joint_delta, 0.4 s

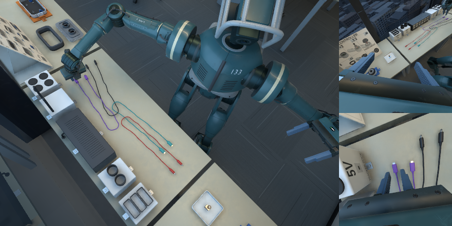R joints 26 91 -47 80 -104 75 109, 310 -675 54, -14 -29 -95, -90 43 0, 27. L joints -11 69 69 122 -59 95 -37, 306 359 403, 57 -60 -56, -82 -45 -35, 110. Torso joints 331. Base. Camera 760 -4 1038, -46 -11 -88, -45 88 12

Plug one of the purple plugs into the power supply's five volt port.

R483464486453485460490500 B500500500
